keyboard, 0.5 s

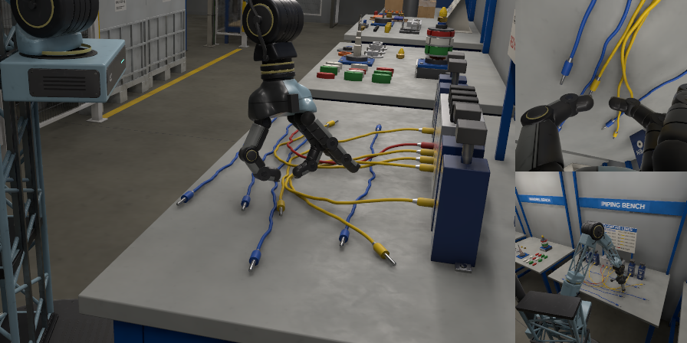R 67 393 1094, 13 98 -16, 93 -6 36, 23, tips 0 -24 158, 30 125 157, 0 23 160, -30 119 162. Base. Camera 1293, 1 33 94, 100 -4 0

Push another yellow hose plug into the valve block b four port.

> a3 f18 s6 e1 x1
